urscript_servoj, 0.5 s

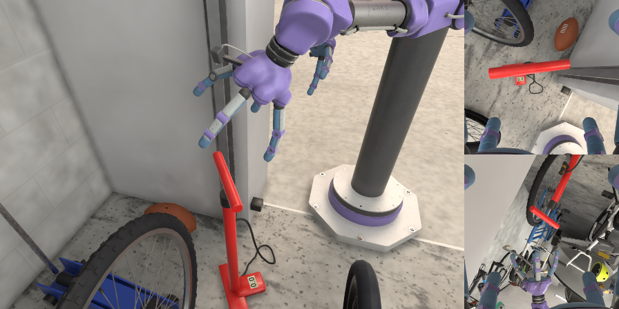R joints -51 -7 121 50 -23 -127, 350 -179 745, 82 21 -54, -11 97 21, 195, tips 0 -110 179, 109 0 179, 0 109 179, -109 0 179. L joints 32 -9 67 39 -90 145, 755 74 817, 36 -37 -86, 35 -80 49, 195, tips 0 110 179, 110 0 179, 0 -110 179, -110 0 179. Camera 1031 576 1186, -36 -69 -63, -86 50 -4
servoj([-0.8946, -0.1200, 2.1106, 0.8793, -0.4086, -2.2169]) # right
rq_move(0) # right
set_thumb([0.000, -0.110, 0.179]) # right
set_index([0.109, 0.000, 0.179]) # right
set_middle([0.000, 0.109, 0.179]) # right
set_ring([-0.109, 0.000, 0.179]) # right
servoj([0.5501, -0.1555, 1.1631, 0.6886, -1.5642, 2.5333]) # left
rq_move(0) # left
set_thumb([0.000, 0.110, 0.179]) # left
set_index([0.110, 0.000, 0.179]) # left
set_middle([0.000, -0.110, 0.179]) # left
set_ring([-0.110, 0.000, 0.179]) # left

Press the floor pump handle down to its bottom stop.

halt
